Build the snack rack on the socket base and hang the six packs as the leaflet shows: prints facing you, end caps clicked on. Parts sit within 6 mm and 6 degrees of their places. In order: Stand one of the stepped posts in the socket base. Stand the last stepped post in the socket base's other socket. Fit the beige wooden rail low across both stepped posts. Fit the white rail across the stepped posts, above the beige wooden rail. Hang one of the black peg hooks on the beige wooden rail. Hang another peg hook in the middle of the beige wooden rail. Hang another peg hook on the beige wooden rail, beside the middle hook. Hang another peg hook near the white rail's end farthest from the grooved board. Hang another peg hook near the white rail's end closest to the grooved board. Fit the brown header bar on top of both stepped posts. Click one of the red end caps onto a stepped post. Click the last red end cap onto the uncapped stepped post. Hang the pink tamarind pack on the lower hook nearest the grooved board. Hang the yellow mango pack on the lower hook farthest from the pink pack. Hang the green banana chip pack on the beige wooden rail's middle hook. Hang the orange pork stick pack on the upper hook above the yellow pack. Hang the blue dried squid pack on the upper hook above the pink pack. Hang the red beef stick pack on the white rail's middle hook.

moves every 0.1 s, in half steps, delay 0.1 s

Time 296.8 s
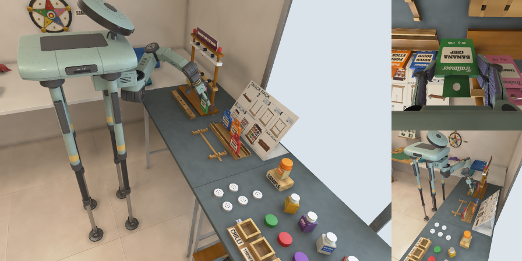C539 R533707587545587519458502591079e450662642

R440492591
R442494590
R444492591
R446492590
R450490595502498499500
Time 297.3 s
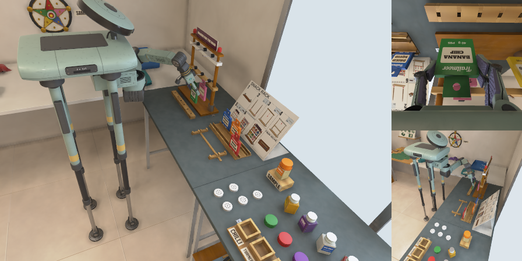C539 R517705611545587519458502591079e419673646

R456490595
R471488588503498501500
R485488576
R502490552504498499500
R512494532
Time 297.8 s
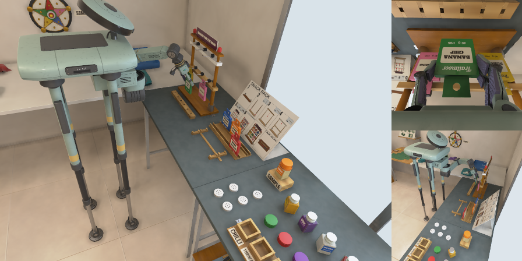C539 R509702633545587520458501591079e401681643

R512496515502500499500
hold
hold
R499500498
hold
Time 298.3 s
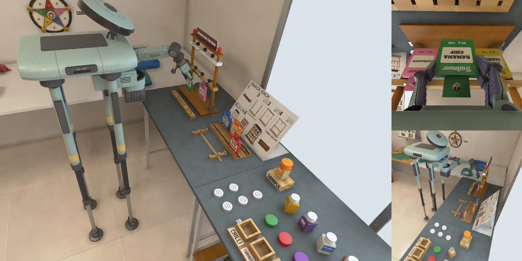C539 R511701636545587521457500591079e401681643

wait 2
R506502504
R514506508499500498500
R519506510
R516504509
R515504507
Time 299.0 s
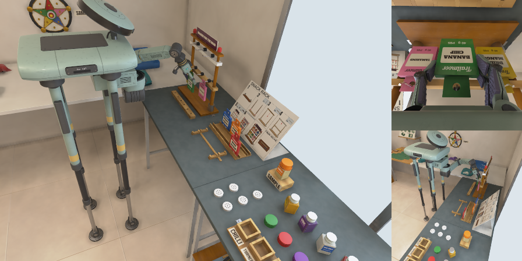C539 R514702637546586521458501591079e403681643

R515508507
R515508507
R515506507
R510502505
hold
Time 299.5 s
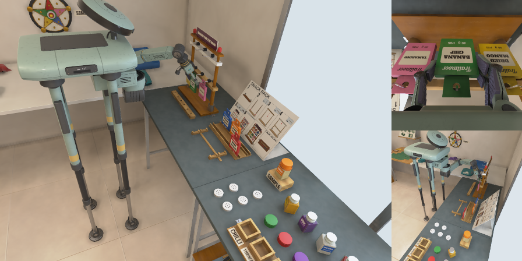C539 R518704639546586521457501591079e406682644

hold
hold
R501494502
R503488501
R503486501502500499500
R505486502
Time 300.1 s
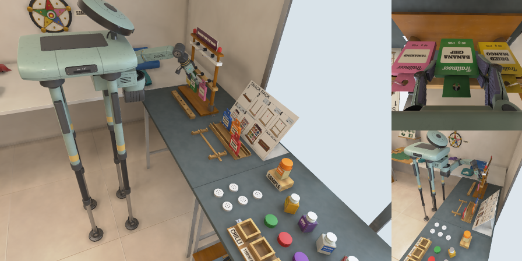C539 R518703640546586521457501590079e407681645

R505486502
R505486502
hold
hold
R495504498
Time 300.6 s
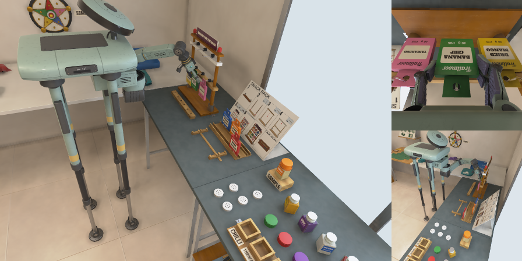C539 R519700640546586521457500591079e408679645

R492508496
R492510496
R495512498
R495512498
R497512499
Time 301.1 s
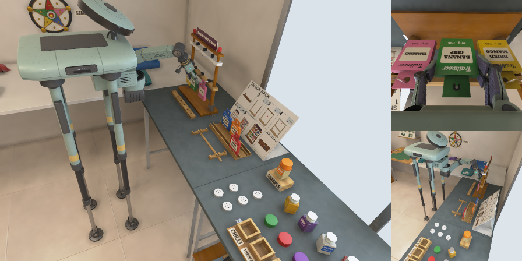C539 R518702639546586522457500591079e407680644

R505508502
R511506507
R515504507
R517504506
R513506506
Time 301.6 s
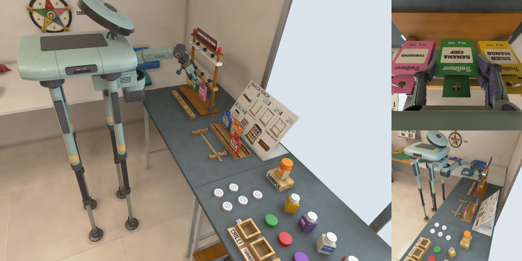C539 R520704640546586521457500591079e408681645

R508508504
R503506503
hold
R500500500
hold
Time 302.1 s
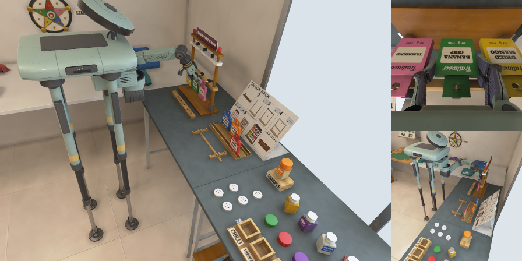C539 R522705641546586522457500590079e409682645

R500500500500500500510
R500500500500500500506
hold
hold
hold
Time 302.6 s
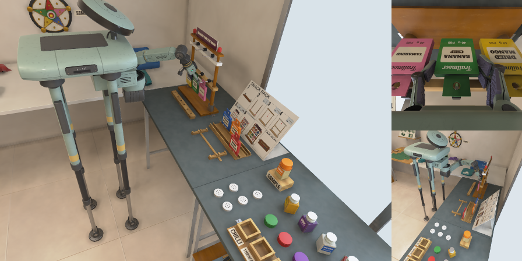C539 R522705641546586522457500590085e409682645

hold
R492488496e500504500
R486474492e493494498
R479462491e488484496
R476454488500500500505
R479450473
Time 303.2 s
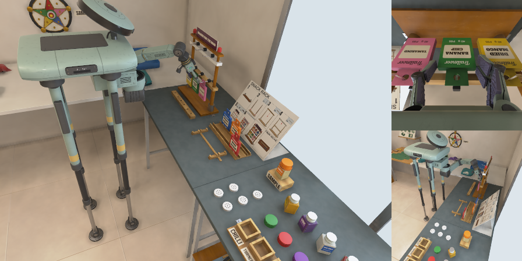C539 R518699640546586522457500590085e408680645

R485452459
R494458445
R503462433
R512468423
R520474416
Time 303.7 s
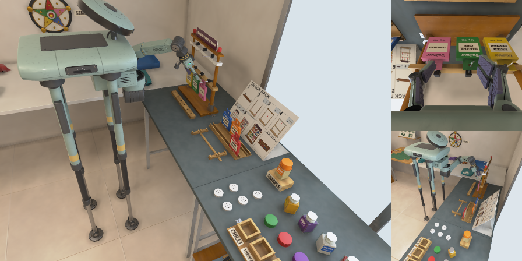C539 R516689628546586522457500590090e410671644

R530480408
R539486404
R547496402
R551504407
R556512409e598462483
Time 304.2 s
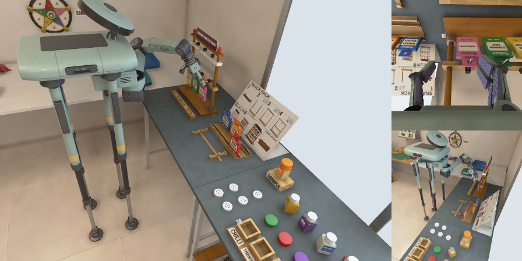C539 R526684601546586522457500590090e427657643

R557518413499500498500e614492485
R562522413e618498480
R564526419e610494470
R564528421e616512468
R566532420e614518462
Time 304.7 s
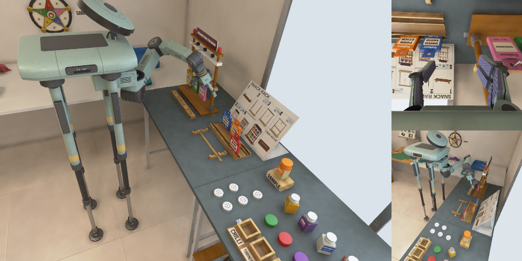C539 R542690578546586522457500590090e456651637

R565536423500502500500e598508453
R564538421
R563536421
R564538421499502498500
R561540422498504501500
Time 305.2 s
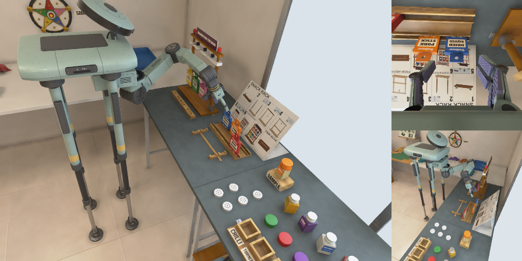C539 R559699557546586522457500590090e483653623

R558542421
R551540432
R543538443
R532532467
R520526486e517524489
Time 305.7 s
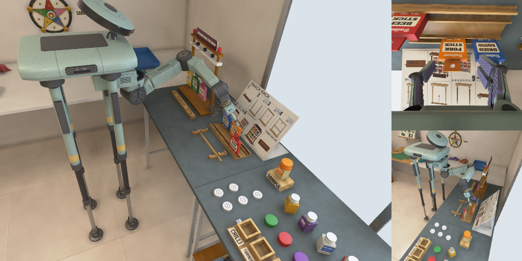C539 R572710539546586521459500591090e501656606

R512516498498502501500e507518502
hold
hold
hold
hold
hold
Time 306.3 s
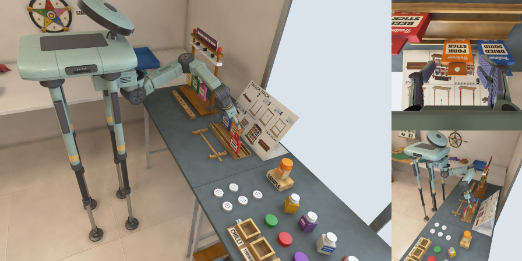C539 R575712538546587520459500591090e503659605

hold
R506512504
R514526508
R519536510
R519534510
R515532507
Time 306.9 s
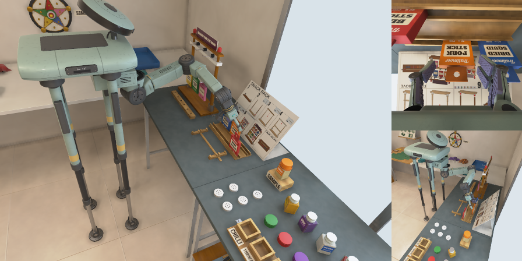C539 R577718539545587520459500591090e504662605

R513526506
R513522506
R510518505
R505510502
hold
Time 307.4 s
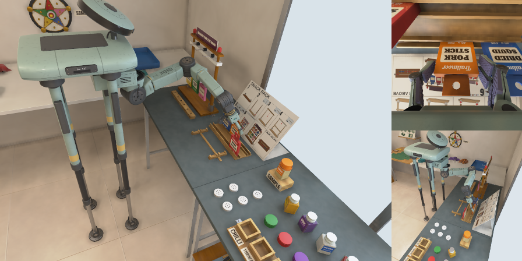C539 R581724541545587520459500591090e505665605

R500500500
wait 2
R500500500501500497484
hold
R500500500500500500500
hold
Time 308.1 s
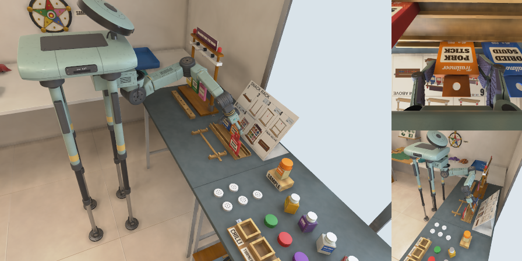C539 R581724541547586520459500591084e505665605

hold
hold
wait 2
R500488500
R500474500
R500462500
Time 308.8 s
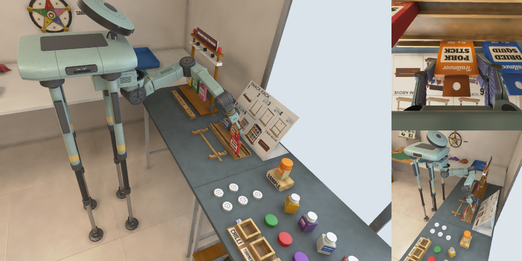C539 R581723541546586520459500591079e505665605

R496458500
R481456501498500501500
R463454505496500501500
R446452516496498501500
R435448526497498503500e460478541
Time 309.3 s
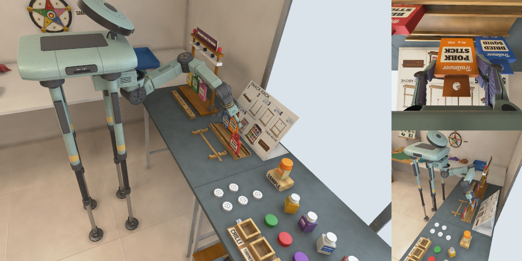C539 R575711542546587519459502591079e502659607

R428448542497498503500e449482551
R422448555497498503500
R422450565497498503500
R425454568
R428458576499500503500
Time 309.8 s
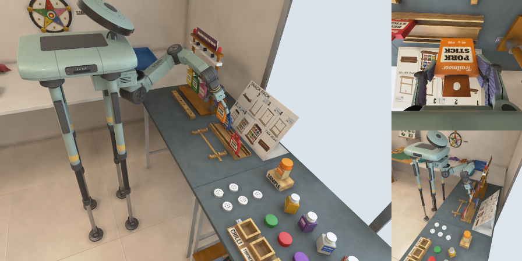C539 R558699553545588517458504591079e486654621

R429458580499500503500
R431460583499498503500e409512555
R434462586e410520550
R438464587
R439464589
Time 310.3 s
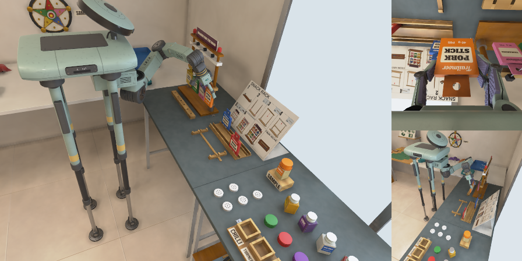C539 R539688574544588516458505591079e462656636

R442466590
R443466594e395512522
R446466595e387500512
R446466595502500499500
R447468594504500499500e402510500
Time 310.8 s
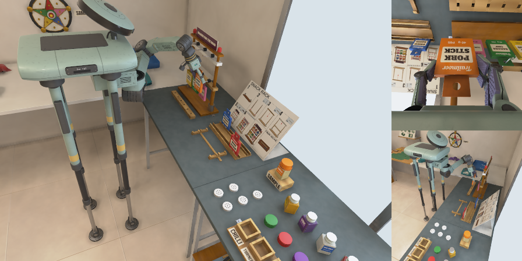C539 R522677601544588516458504590079e435660644

R450470595e405502492
R450466595e420508491
R451466599502500499500e422506486
R455470598504500499500e427496480
R457468597506498498500e442500483
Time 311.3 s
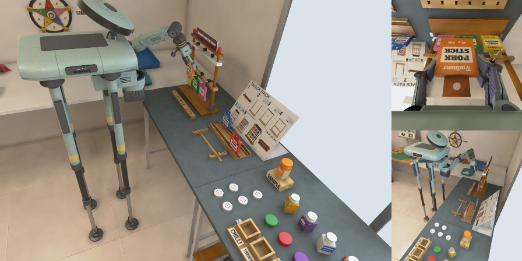C539 R509669626545588517458503591079e411663642

R458466599e462510491
R463468601504500499500e475512495
R472470596504500499500
R481474582504500500500
R497484556
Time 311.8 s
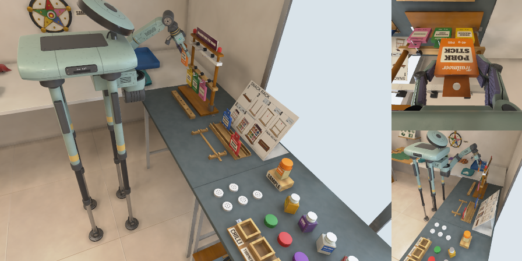C539 R499661652546587520458501591079e401664640

R509490537
R511496517502498499500
hold
hold
hold
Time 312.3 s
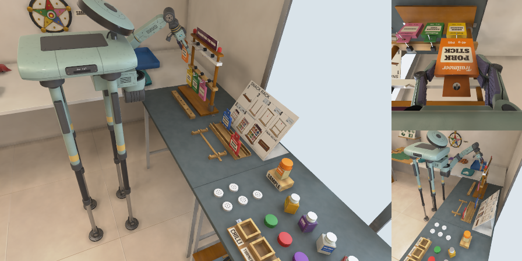C539 R500659659546586521458500591079e403663640

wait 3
R508502505
R516502509500498500500
R519504510
R518504508
R515506507501500497500
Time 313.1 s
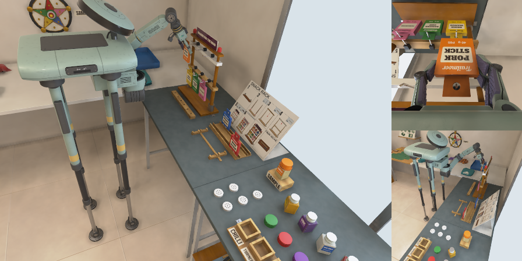C539 R503659660545587521457500590079e405663641

R515508507
R518508508
R521506509
R522504509
R521504509
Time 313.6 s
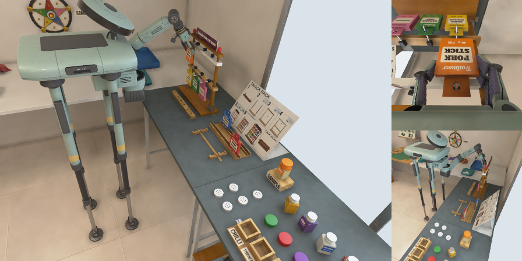C539 R508661663546586521457500590079e408663642

R516506509
R510508505
hold
hold
R500500500
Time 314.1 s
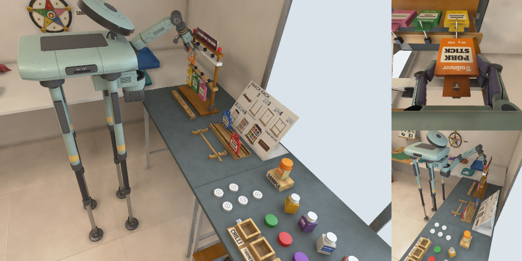C539 R511663664546586522457500590079e411664643

hold
R500500500500500500510
R500500500500500500506
hold
hold
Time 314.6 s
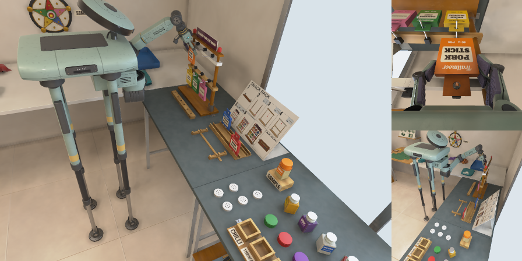C539 R512663664546586522457500590084e411664643

hold
hold
R494488496
R487474494
R480464492
R479464489
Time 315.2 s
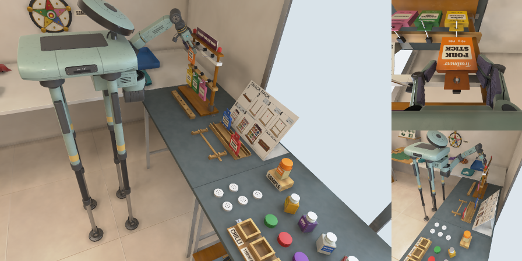C539 R510659663546586522457500590085e410662642

R479474482
R478492474498502501505
R478508457496502501500
R479516437496502500500
R488524421496502500500
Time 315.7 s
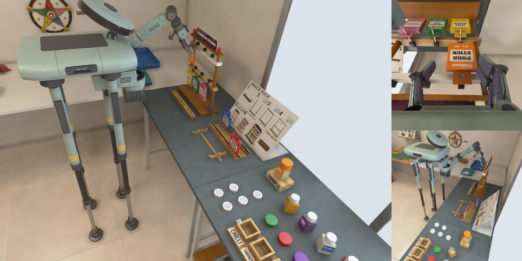C539 R504656657546586520458501591089e407661640

R498528415496502500500
R515534409494504500500
R527538405
R535538406
R543538409498502501500
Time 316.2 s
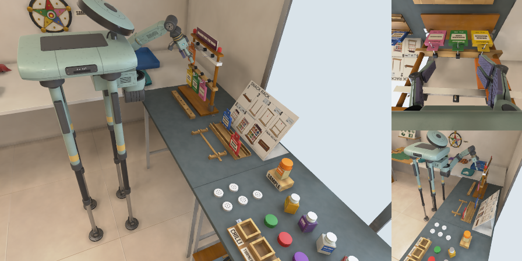C539 R506664632547587517459504591090e405663641

R548540412
R552540417
R556542420
R557544419
R560544420500502500500
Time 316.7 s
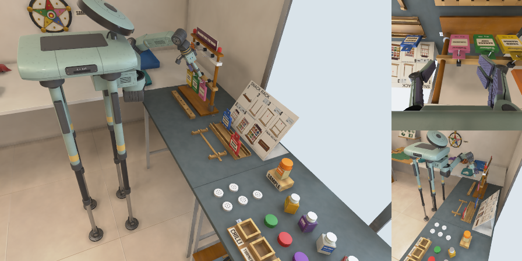C539 R518674611547587516460505591090e418657642

R563544421
R564544425502500499500e603494496
R565546427e609502494
R565548429502500499500e614514490
R566550431e615520483
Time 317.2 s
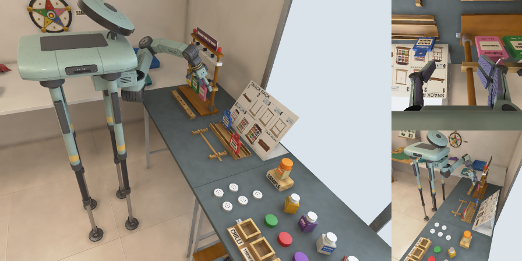C539 R536688589546587517460503591090e442653641

R564552431502500499500e606516476
R565552433502500499500
R566554435502500499500
R565554440502500499500
R561554445
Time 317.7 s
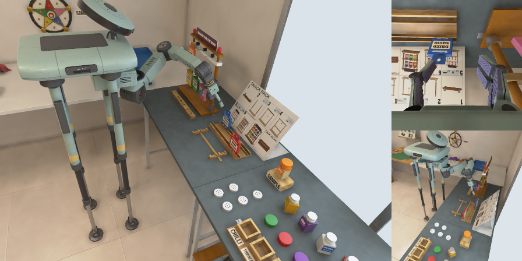C539 R554702571546587519459501591090e470655633

R552548455502500499500
R536538472
R524528485
R511514496
R504504499
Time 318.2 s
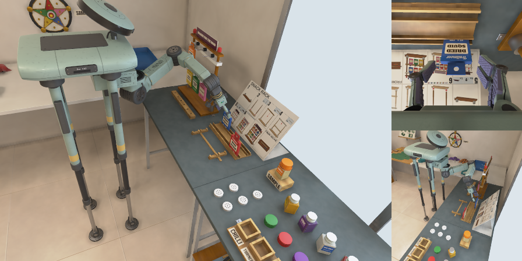C539 R564712562545587520459500591090e485658624

hold
hold
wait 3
R506514504
R514526508
R518534508
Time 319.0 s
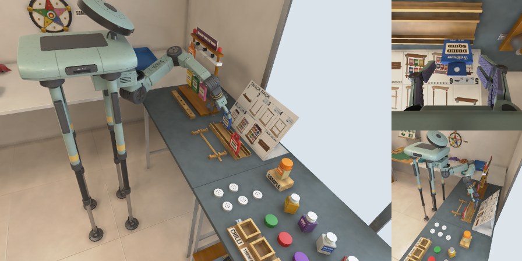C539 R564713562546587520459500591090e485659624

R518534508
R518532508
R513528506
R510522505
R508518505
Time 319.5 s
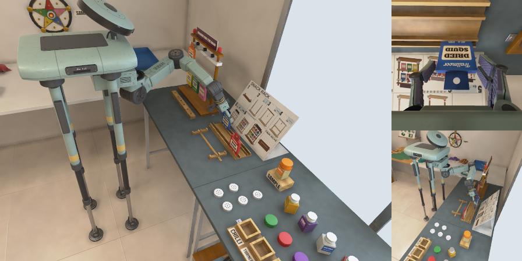C539 R569722564546587520459500591090e487663624

R506510504
hold
hold
hold
R500500500500500500485
hold
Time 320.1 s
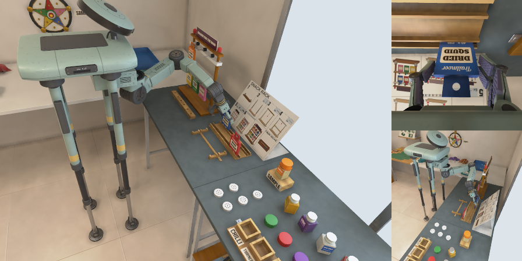C539 R570724565546587520459500591090e487664624

hold
hold
hold
hold
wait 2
R500486500e500500500
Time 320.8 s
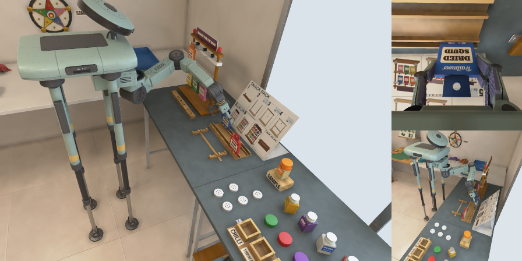C539 R570724565546587520459500591079e488664624

R500472500e497492499
R500464500e497486497
R497458503e493482498
R485452512
R472446523
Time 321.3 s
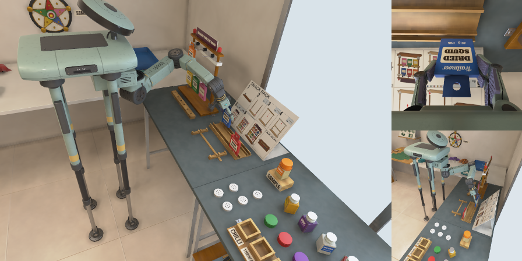C539 R570716566546587520459500591079e487662624

R456438536
R444430544
R435428550
R432428553500500500500
R431432555502500499500
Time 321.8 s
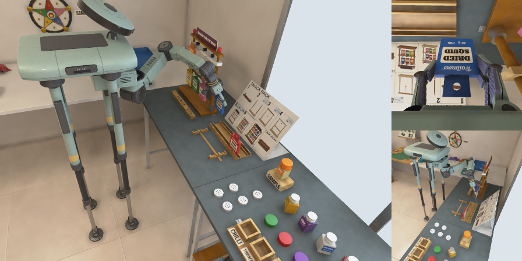C539 R558700575546586520459501591079e471654632

R429432556e416494531
R427432557500500500500
R429436556500500500500
R430436558
R431434560500498500500
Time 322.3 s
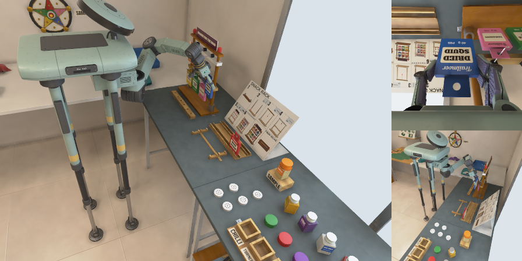C539 R537680591548586520460501592079e448653640

R436434562
R441436565
R453440564501498502500
R469446561500498504500
R490460547500498504500
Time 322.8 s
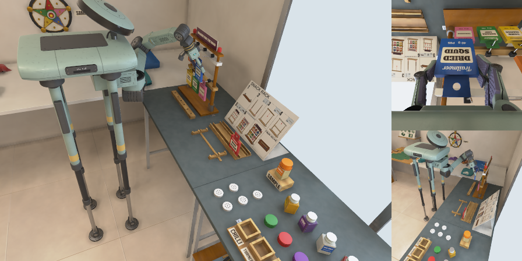C539 R522663608547586520459501591079e429654642

R501474532501498504500
R506490515
hold
R500500500
hold
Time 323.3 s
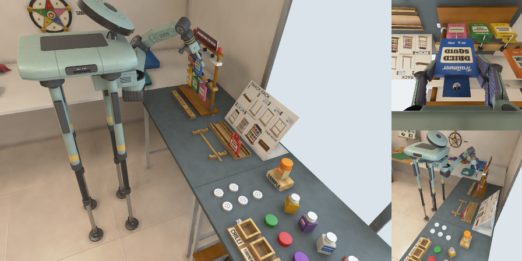C539 R521659613545587521458500591079e428653641

hold
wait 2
R508502505
R516504509
R518504508
R518504508
